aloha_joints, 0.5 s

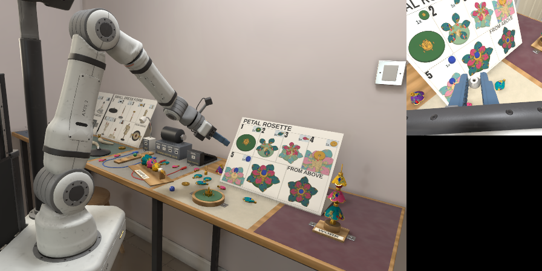R joints -50 9 123 -94 31 -62, 499 347 207, 82 17 -55, 20 -98 -1, 19. Torso joints 352. Base. Camera 385 -695 475, 3 97 -23, 100 -2 5
[-0.876, 0.162, 2.144, -1.633, 0.545, -1.075, 0.17, 0.352, 0.000, 0.000, 0.000]

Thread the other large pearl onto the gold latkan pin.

[-0.644, 0.215, 2.015, -1.535, 0.521, -1.227, 0.14, 0.352, 0.000, 0.000, 0.000]
